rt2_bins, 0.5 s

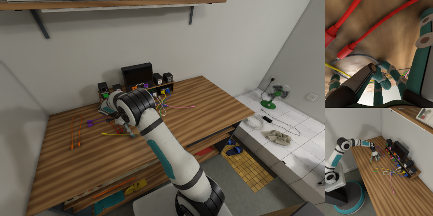R 673 126 14, 14 -43 -89, 25 -85 45, 26, tips 0 28 100, 112 -36 129, 8 14 147, -14 13 148, -112 -36 129. Base. Camera 19 155 735, 67 -30 -68, -41 -91 0

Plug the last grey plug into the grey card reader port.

0 128 127 146 128 129 128 224 128 128 128 128 128 128 132 123 128 126 130 129 128 128 128 128 128 128
